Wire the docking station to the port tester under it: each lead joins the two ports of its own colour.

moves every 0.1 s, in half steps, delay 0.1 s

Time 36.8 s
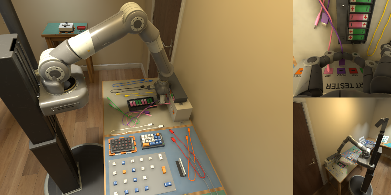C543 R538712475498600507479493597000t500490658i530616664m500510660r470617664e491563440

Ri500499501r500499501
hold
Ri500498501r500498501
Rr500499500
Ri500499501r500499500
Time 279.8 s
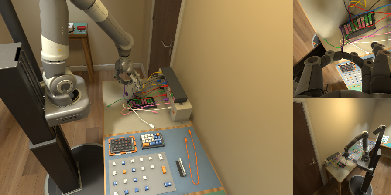C543 R478671466500600500598500480000t500490659i530595677m500507662r470594676e426531422

hold
hold
hold
hold
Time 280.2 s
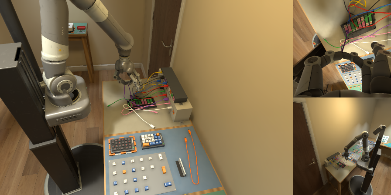C543 R478671466500600500598500480000t500490659i530595677m500507662r470594676e426531422

hold
hold
hold
hold
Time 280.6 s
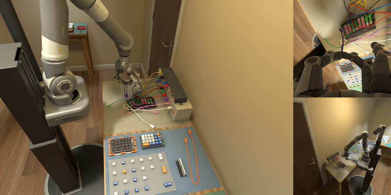C543 R478671466500600500598500480000t500490659i530595677m500507662r470594676e426531422

hold
hold
hold
hold
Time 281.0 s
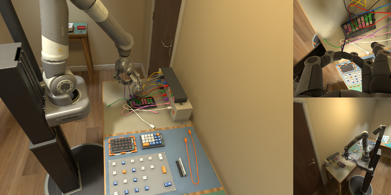C543 R478671466500600500598500480000t500490659i530595677m500507662r470594676e426531422

hold
hold
hold
hold
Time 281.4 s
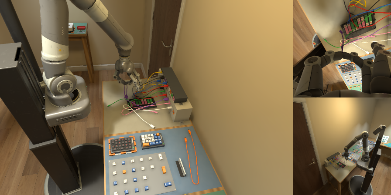C543 R478671466500600500598500480000t500490659i530595677m500507662r470594676e426531422

hold
hold
hold
hold
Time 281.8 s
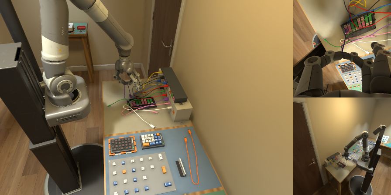C543 R478671466500600500598500480000t500490659i530595677m500507662r470594676e426531422

hold
hold
hold
hold
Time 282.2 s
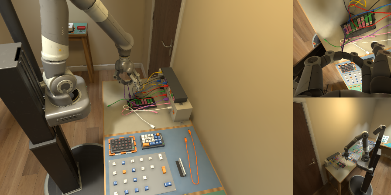C543 R478671466500600500598500480000t500490659i530595677m500507662r470594676e426531422

hold
hold
hold
hold
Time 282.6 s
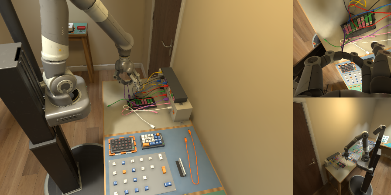C543 R478671466500600500598500480000t500490659i530595677m500507662r470594676e426531422

hold
hold
hold
hold
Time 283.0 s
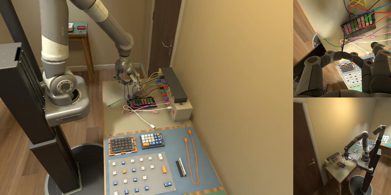C543 R478671466500600500598500480000t500490659i530595677m500507662r470594676e426531422

hold
hold
hold
R498500503500494500500
R496502510500490500500
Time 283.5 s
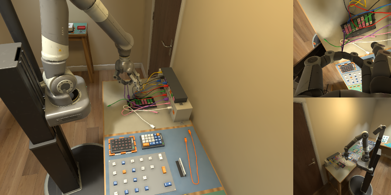C543 R478671466500600500598500480000t500490659i530595677m500507662r470594676e426531422

R491504518500484500500
R487504525500476500500
R485506531500468500500
R483508539500462500500
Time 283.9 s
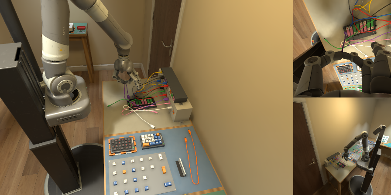C543 R477672470500600500600500493000t500490659i530595677m500507662r470594676e427531424

R478512550500454500500
R476516556502448501500
R475518558502446501500
R476518556500446500500
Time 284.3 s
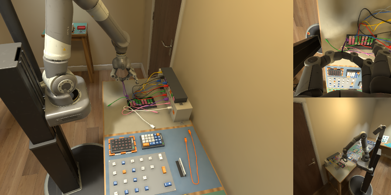C543 R472675480500600500596500528000t500490659i530595677m500507662r470594676e430533429

R478516550500450500500
R481516545502456501500
R485514538503466499500
R489514529502474501500
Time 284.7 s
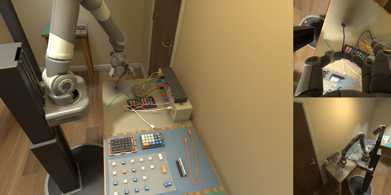C543 R466679492500600500576500565000t500490659i530595677m500507662r470594676e435536437

R491520514500480500500
R495532497500486500500
R497542479
R499548464502498501500
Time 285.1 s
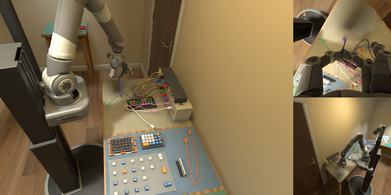C543 R465684495500600499567500574000t500490659i530595677m500507662r470594676e437538440

R501548458
R497548456
R497550456
R497550456
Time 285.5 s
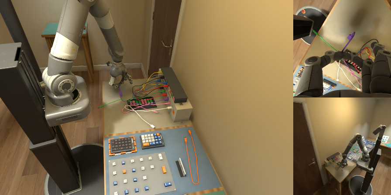C543 R465695486499600500566500575000t500490659i530595677m500507662r470594676e442540442

R502550456
R503550457
R502548459
R503544462
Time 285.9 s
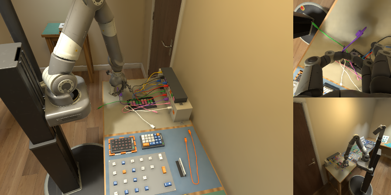C543 R465706477499600500566500575000t500490659i530595677m500507662r470594676e448545447

R502534471m500465470
R503522481
R502510489
hold
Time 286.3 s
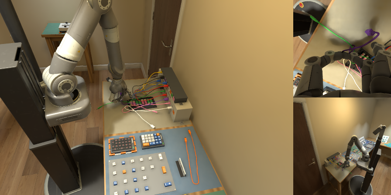C543 R466714470499600500566500575000t500490659i530595677m500507662r470594676e453549450

R498500499
hold
R500500500
hold
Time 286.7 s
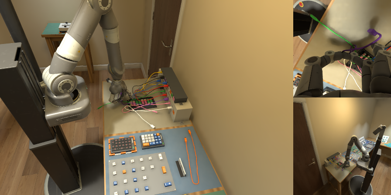C543 R465714470499600500566500575000t500490659i530595677m500507662r470594676e453549450

hold
hold
hold
hold
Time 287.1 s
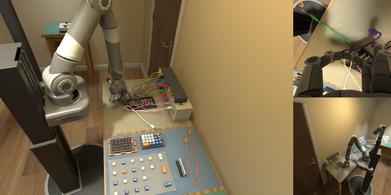C543 R465714470499600500566500575000t500490659i530595677m500507662r470594676e454549450

hold
hold
hold
hold
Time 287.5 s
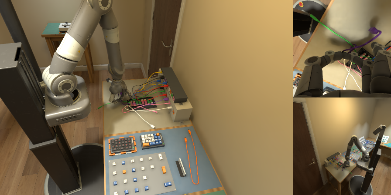C543 R465714470499600500566500575000t500490659i530595677m500507662r470594676e453549450

hold
hold
hold
hold
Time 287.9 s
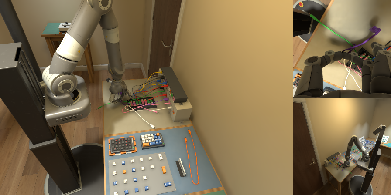C543 R465714470499600500566500575000t500490659i530595677m500507662r470594676e453549450

hold
hold
hold
hold
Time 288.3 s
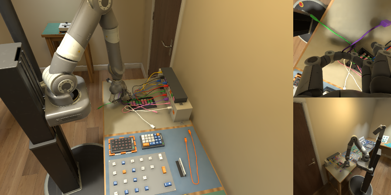C543 R465714470499600500566500575000t500490659i530595677m500507662r470594676e453549450

hold
hold
R500504496t500521483i500500499m500466471r500501500
R503508492t500513488i500509495m500476480r500509496
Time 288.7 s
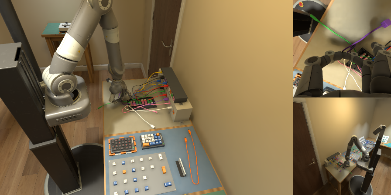C543 R466714470499600500566500575000t500490659i530595677m500507662r470594676e453549450

R503510492t500500495i500522487m500495492r500517491
R503508492t500491499i500522487m500508497r500522486
Rt500491500i500516489m500511499r500520486
R499502497t500491501i500512491m500511501r500514489
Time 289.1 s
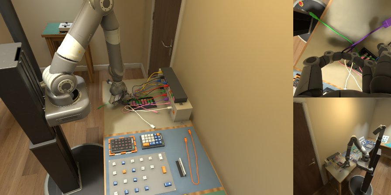C543 R466716468499600500566500575000t500488657i530613666m500508659r470610668e455550451

Rt500496500m500505501
Rt500499500
hold
Rm500499500r500501499
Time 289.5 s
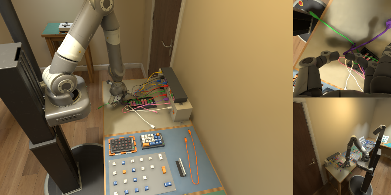C543 R466717468499600500566500575014t500480658i530624657m500518660r470624658e455551451

R500496500t500502500m500497500
R504484498t500504499i500499500m500495498r500499501
R506468494t500502500i500501499m500498500r500501500
R506446494t500504498i500499500m500494497r500497502
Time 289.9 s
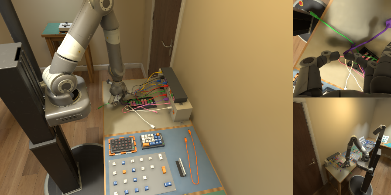C543 R466715467499600500566500575010t500482658i530623659m500515659r470624657e455549450

R504432498500496500500t500500501i500505496m500501501r500500499
R502434508500480500500r500502498
R501448522500460500500t500499501i500505496r500505496
R502472534500442500500i500504497e498492477
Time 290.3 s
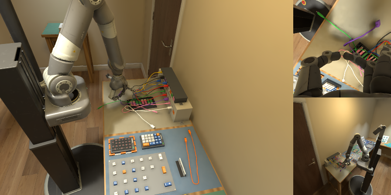C543 R467702467500600501561500579007t500484658i530622660m500514659r470620661e447540438

R501492543500432500500i500501498e517508496
R502502546500428500500e525514506
R502502546500426500500i500501499e526514507
R500502545502426501500i500505496e529514507
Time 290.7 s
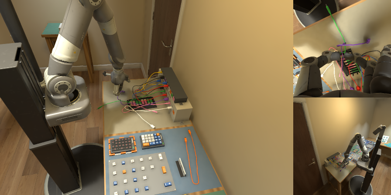C543 R467698476500600500515500599008t500483658i530621660m500515660r470625657e449541435

R500502545503426499500i500505496e530516505
R502502546503426499500i500502498e530518505
R500502545502428501500
R500502545502426501500i500501499
